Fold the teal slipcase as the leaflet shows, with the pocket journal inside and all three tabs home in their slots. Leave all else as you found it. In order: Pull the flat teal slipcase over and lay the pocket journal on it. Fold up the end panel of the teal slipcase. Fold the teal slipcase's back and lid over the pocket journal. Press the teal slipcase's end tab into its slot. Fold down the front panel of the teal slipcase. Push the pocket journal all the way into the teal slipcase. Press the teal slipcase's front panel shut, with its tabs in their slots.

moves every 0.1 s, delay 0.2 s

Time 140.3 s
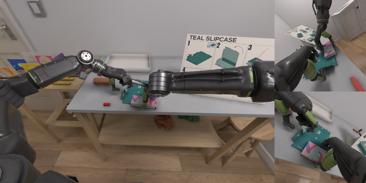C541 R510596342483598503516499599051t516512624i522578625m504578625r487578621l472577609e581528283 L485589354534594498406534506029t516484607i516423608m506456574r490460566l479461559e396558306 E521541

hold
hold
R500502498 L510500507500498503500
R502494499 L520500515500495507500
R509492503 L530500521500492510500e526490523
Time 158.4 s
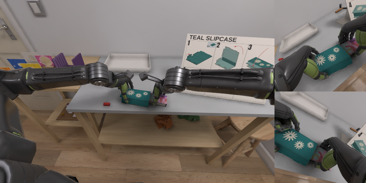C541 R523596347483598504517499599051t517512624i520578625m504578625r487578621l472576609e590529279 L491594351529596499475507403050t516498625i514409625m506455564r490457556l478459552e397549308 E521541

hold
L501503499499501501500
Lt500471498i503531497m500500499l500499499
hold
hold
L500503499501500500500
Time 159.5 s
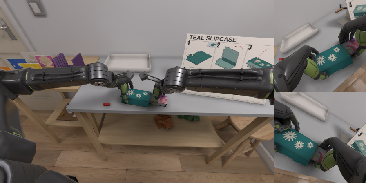C541 R523596347483598504517499599051t517512624i520578625m504578625r487578621l472576609e590529279 L491594351528596497475505403050t516498625i515410625m506455563r490457556l478458551e397549308 E521541

hold
L501502499501500500500
L501503498502500500500
L500502499500501500500
L501501500497501501500
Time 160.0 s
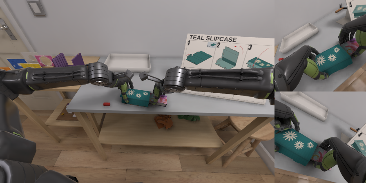C541 R523596347483598504517499599051t517512624i520578625m504578625r487578621l472576609e590529279 L491594351528596499475506403050t516498625i515410625m506455563r490457556l478458551e397549308 E521541

L501500500
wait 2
Lt499485500i501516500
L501502499t500501500i500501500
Lt500502500i500498500
hold
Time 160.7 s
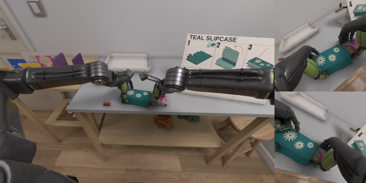C541 R523596347483598504517499599051t517512624i520578625m504578625r487578621l472576609e590529279 L491593351528596497475504403050t516498625i515409625m506455563r490457556l478458551e398549308 E521541

L501502500499501500500
L501503501498501501500
L501504501497501501500
L501505501497501501500t499497501i500503501
L501505501498501501500
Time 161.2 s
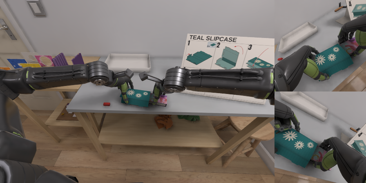C541 R523596347483598504517499599051t517512624i520578625m504578625r487578621l472576609e590529279 L491594351527596494474502403056t517502624i515406625m506455563r490457556l478458551e398549308 E521541

L501505500498501501500t498496501
L500505500498501501500t498494501i501506501m500501511r500503510l501503509
Lt498484501i501516501m500501509r500502508l501503507
Lt499474500i502527500m500501504r500501503l501501503
Lt499469499i502532498m500500497r500500497l501499498
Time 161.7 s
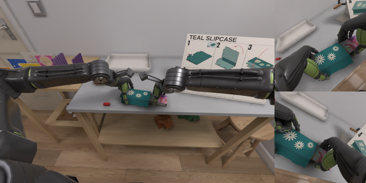C541 R523596347483598504517499599051t517512624i520578625m504578625r487578621l472576609e590529279 L491595350526596491473498404056t518502625i515406625m506456568r490459561l478460555e398549309 E521541

Lt499473499r500500497
Lt499477499i501526499m500500497r500500497l500499498
L501502500498501500500t499474499i502529499m500500497l500500498
L501501501497501501500t499472498i502531498m500500497r500499497l500500498
L501501502496502502500m500500497l500499498
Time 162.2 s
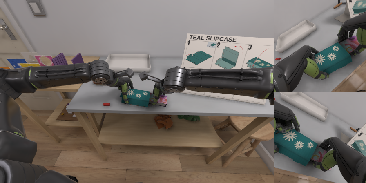C541 R523596347483598504517499599051t517512624i520578625m504578625r487578621l472576609e590529279 L491595351526596491473498404051t517498625i515408626m506456568r490459560l479460555e398549309 E521541

L502500502495502502500m500499498r500499498l500499498
L501500502495501501500m500499498
hold
L501501499498501501500t499486499i501522499m500499499r499499499
Lt499491500i501517500
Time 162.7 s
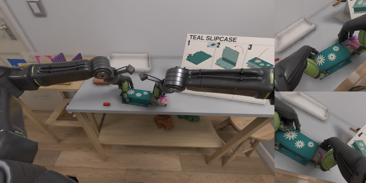C541 R523596347483598503516499599051t517512624i520578625m504578625r487578621l472576609e590529279 L491595352525596485472492404043t517492625i515411626m506455563r490458557l478459552e400548310 E521541

Lt499495500i501513500
Lt499498500i501510500r500499499
Lt499499500i501508500
Lt499499500i501507501
Lt499497500i501509501
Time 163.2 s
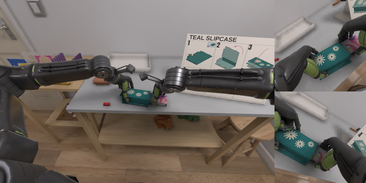C541 R523596347483598503517499599051t517512624i520578625m504578625r487578621l472576609e590529279 L491595352524596484471491405046t517494625i514410625m506455562r490457556l478459551e400548310 E521541

Lt499490501i501514501
Lt499482500i502522500
Lt499475499i502528498
Lt500475499i503529498
Lt500475497i503531496
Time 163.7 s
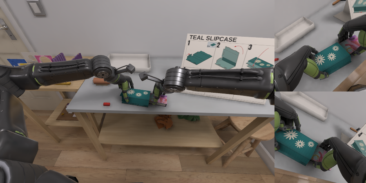C541 R523596347483598504517499599051t517512624i520578625m504578625r487578621l472576609e590529279 L491595352524596484471491405048t517495625i514410626m506455562r490457556l478459551e400548310 E521541

Lt500479498i503527498
Lt500482498i502525498
L501500500500500500500t500483498i502524498
hold
hold
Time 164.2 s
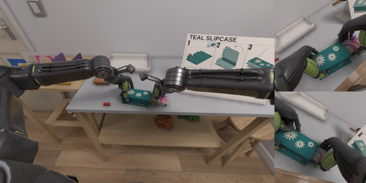C541 R523596347483598503517499599051t517512624i520578625m504578625r487578621l472576609e590529279 L491595352524596484472491405044t517492625i515411626m506455562r490457556l478459551e400548310 E521541

hold
R501505499t501530494i500485498m500493499r500497500l500498500 L500500498500501500500t500489500i501514500
R501498499t500505500i500497500m500499500r500499500l500499500 L500501498501501500500t500498500i500502500
R500498499t500498500i500502500m500502500r500502500l500502500 L500501497502500499500t500501500i500498500
Rt500497500i500504500m500504500r500504500l500504500 L500501497502499499500i500499500
R501498498t500492499i500508500m500508500r500508500l500511500
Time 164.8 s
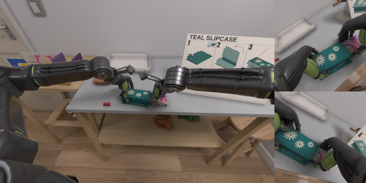C541 R523595346483599502517500599053t517511624i521579625m504579625r487578622l472576609e590529279 L491595351524596486471493404045t518494625i515412626m506455562r490457556l478459551e400548309 E521541

R503498498t499490499i500512500m500511500r500510500l501511500 L500500499501500500500
R513498496501501502500t498495500i500507500m500506500
R524498493501502503500t498500500i500502500 Lt499496501
R534499491501502503500t499503501l500501500e528501482 Lt498495501i500503501
R537499489501502504500l499501500e530500478 L501499499t498494501
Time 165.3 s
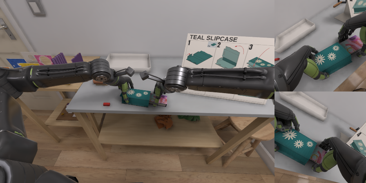C541 R527595345482598503518500598074t516501624i521590625m504589625r487589622l473589609e595529276 L491595351526596489472496404051t518498625i515409625m506455563r490457556l478459551e399549309 E521541

R532498484500502504500t500502500l499502500
R523498479500501504500 Lt498497500i501505500m500502511r500503510l501502508
R508499473501500504500 L500500499t499488500i501515500m500502509r500503508l501502506
R494500471501500504500 Lt500477499i502526499m500501504r500501504l500501503
R483500483501500503500 Lt500474498i502527498m500500497r500500497l500500498
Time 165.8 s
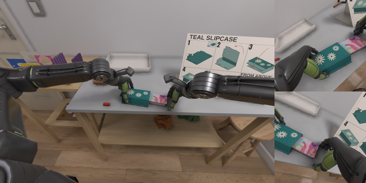C541 R542595339476597505521500598069t516505624i521589625m504589625r487589621l473590609e608530266 L491595351525596488472496404050t517497625i515409626m507456564r490458557l478459553e399549309 E521541

R476499497 Lt500481499i501520499r500500497
R473500504e480496518 Lt500488500i500513500m500500497r500500497l501499498
R473499505e478495518 Lt500492500i500508500m500500497r500499497l501499498
R474499505i501499500e479498517 Lt500494500i500505500m500500497l501499498
R475499505e480500516 Lt500496500i500503500m500499498l500499498
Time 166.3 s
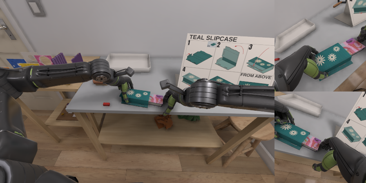C541 R533595332472596506521500598069t516505624i520589625m504589625r487589621l473590609e606530268 L491595351525596489472496404045t516495625i515413626m506457567r490460560l479460555e399549309 E521541

R479499504e482500513 Lt501498500i500501500m500499500r500499500l500500499
R483499503 Lt501498500i500501500m500500502r500499501l500500501
R487499502 Lt501498500i500501500m500500503r500500502l500501502
R490498501 Lt500498500i500501500m500500504r500501503l500501503
R499492499500500500500 Li500501500m500500504r500501503l501501503
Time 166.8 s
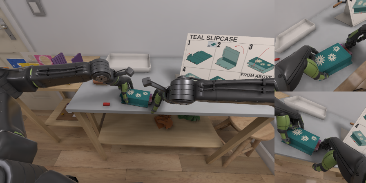C541 R519595335472596506521500598069t516505624i521588625m504589625r487589621l473590609e595529276 L491595351525596489472496404050t517498624i515411626m506456566r490458558l478459553e399549309 E521541

R506484496 Lt499498500i500501500r500501503
R500477493500500499500 Lm500500503l501500502
R488476491 Li500501500r500500502
R477483491500500498500e479484505 Lm500500502
R473493492499500498500e474488509 Ll500500501
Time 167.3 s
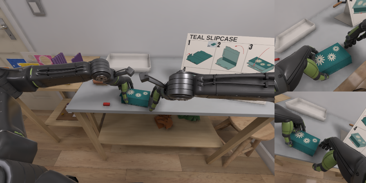C541 R518589334472596506521500598068t516505624i521588625m504589625r487589621l473590609e594526275 L491595351525596489472496404052t516500624i515409625m506456570r490460562l479460556e399549309 E521541

R479502494 Lr500500501
R488507496500500499500
R495510498 Lt499498500m500500501
R499510499
hold
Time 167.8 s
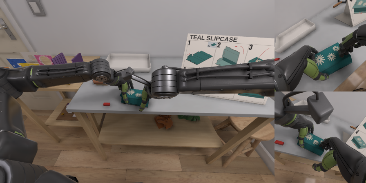C541 R507587331475597505521500598069t516505624i521588625m504589625r487589621l473590609e584523279 L491595351525596489472496404052t516500624i514409625m506457572r490460564l479460558e399549309 E521541

R500505498m500502501 Ll500500501
Rm500502502
hold
Lt500494501i500504500r500500501
Rm500503502 L501499500501500500500t501484501i501512500m500500499r500500499l500500499
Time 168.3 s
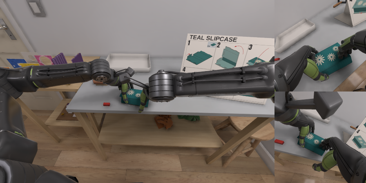C541 R507588331476597507522498598068t516505624i521588625m504587624r487589621l473590609e584523279 L491596351525596489472496404053t516501624i514409625m506457573r490459564l479460559e399549309 E521541

R501503499 Lt502474500i502523499m500500497r500500497l500500497
L501499500501500499500t502466498i502530498
Rm500504501 Lm500500497r500500497l501499498
R500503499 L501500499501500500500t502466497i502530496m500500497r500500497l501499498
R500502499 Lm500500497l501499498
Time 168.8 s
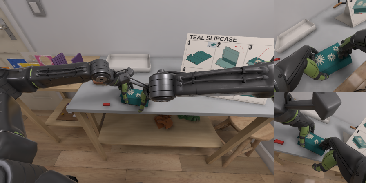C541 R507588331476597507522498598068t516505624i521588625m504587625r487589621l473590609e584523279 L491595351526596490472497404050t516499624i514411625m506457570r490460562l478460556e399549309 E521541

Rm500504501 Lm500500497r500500497l500500498
R501502499
Rm500505502 Lt502468498m500500497r499499498l500500498
hold
hold
Rm500505501 Lm500499499r500499499l500499499
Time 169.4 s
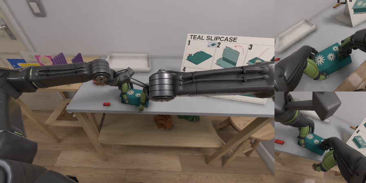C541 R507588331476597506522499598068t516505624i521588625m504588625r487589621l473590609e584523279 L491595351526596489472497404050t516498624i513411625m507457565r490459558l479459553e399549309 E521541

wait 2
R500502499 Lt502467497m500499499r500499499
R500501499m500505500 L501499500500500500500
Rm500505500 L501499500499500500500
R501500499 L501499500t502469498i504528497l500500499
Lt502472498i504526497
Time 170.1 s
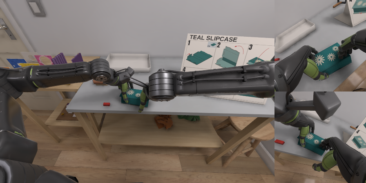C541 R507588331476597506521499598070t516505624i521588625m504591625r487589621l473590609e584523279 L491595351525596488472495404048t516497624i513412625m506455562r490457556l478458551e399549309 E521541

Rm500501500 Lt501476498i503524498
L501498499500500500500t501478498i502523498
Rm500500501 Lt501479499i502522499
Li502521499
Rm500499500 Lt501480499i502520499
Rm500499500
Rm500498500
hold
Rm500498500
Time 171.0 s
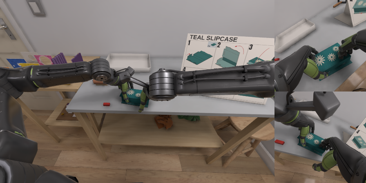C541 R507588331475597506521499598069t516505624i521588625m504591625r487589621l473590609e584523279 L491595351526596488472496404046t517494625i514413625m506455562r490457556l478458551e399549309 E521541

Rm500497500 Lt501485500i502515500
R501504498 Lt500495500i500505500
R501507498m500497500 Lt500501500i500499501
R500508498m500497501 L500499499t500502500i500498500
R500509498
R500511497
R500512497
Rm499498502 Li500500501
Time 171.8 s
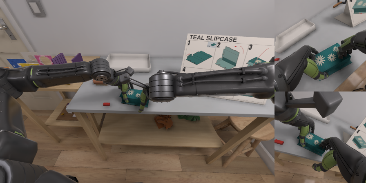C541 R507589332476597508521498598068t516505624i521588625m505589624r487589621l473590609e584524280 L491595351526596488472496404049t516497625i514410625m506455562r490457556l478458551e399549309 E521541

hold
Rm498499502 L501500500
hold
Rm498499503r500502501
hold
hold
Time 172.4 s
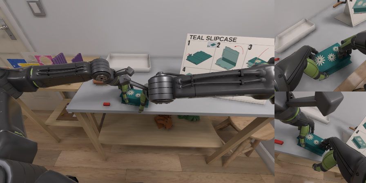C541 R507589332476597509522496598068t516505624i521588625m504588625r487589622l473590609e584524280 L491595351526596488472496404050t516497625i514409626m506455562r490457556l478458551e399549309 E521541

hold
Rr501502500
L501500501
Li500501499
Rm498500503 L501500501
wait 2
R501501497r500499500 Lt500505500i500495501m500500501r500500501l500500501
R503490497e504493495 L501498500t499509500i500491501m500501505r500500503l501501503
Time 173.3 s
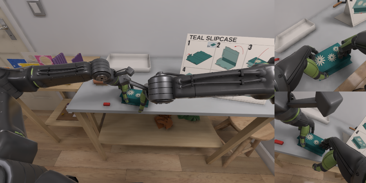C541 R507589332476597510521496598068t516505624i521588625m504588625r488591622l473590609e584524280 L491596352526596488472496404049t516497625i514410625m506455562r490457556l478458551e399549309 E521541

R513481499e511489489 L501490500m500503507r500501504l501503504
R524474498498500500500m500499499 L501481499i501496500m500500508r500502507l500501504
R533476495499500499500m501500498 L499473498i501499500m500500507r500501504l500501503
R538480494499500498500 L496469500t500501500i501499500r500499504
R539483495499500498500 L487467503r500500502l501500502
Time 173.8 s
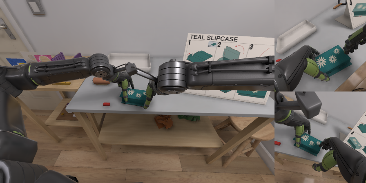C541 R514580330476597505521500598068t516505624i521588625m503588627r488590622l473590609e589519275 L491590351526596488472496404062t515506625i514401626m506457570r490459562l478460555e399547309 E521541

R538484496500500498500 L478467504m500500501r500500502
R531487496500500498500m501500499e520496481 L474469504l500500502
R522490497e513496486 L476472504r500501501l500500502
R512494498 L482478504r500501501
L488485502r500501501
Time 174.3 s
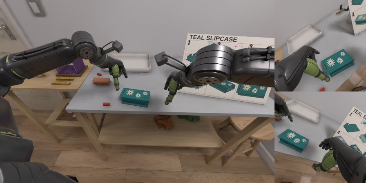C541 R533572329479598505521500598068t516505624i521588625m504588625r488590622l473590609e604517262 L480572354526596488472496404064t515507625i515400626m506456574r490459565l478461558e394544303 E521541

L495492501
L499496500
hold
hold
hold
